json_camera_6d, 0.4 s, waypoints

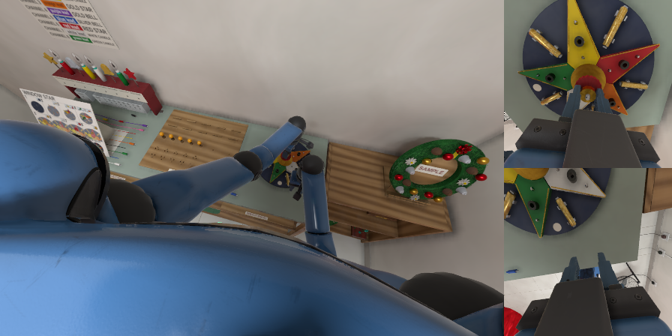R 203 94 797, 0 46 89, 96 24 -12, 37. L 183 -75 924, 0 45 89, 59 -72 37, 28. Base. Camera 881, 0 -45 -89
{"right": {"position": [0.203, 0.094, 0.797], "rotation": [0.265, -0.857, 0.442, 0.964, 0.237, -0.119], "gripper": 0.037}, "left": {"position": [0.183, -0.075, 0.924], "rotation": [-0.809, -0.526, 0.264, 0.588, -0.721, 0.365], "gripper": 0.028}, "base": [0.000, 0.000, 0.000]}

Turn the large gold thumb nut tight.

{"right": {"position": [0.203, 0.094, 0.797], "rotation": [0.265, -0.857, 0.442, 0.964, 0.237, -0.119], "gripper": 0.037}, "left": {"position": [0.183, -0.076, 0.925], "rotation": [-0.059, -0.890, 0.453, 0.998, -0.051, 0.028], "gripper": 0.000}, "base": [0.000, 0.000, 0.000]}
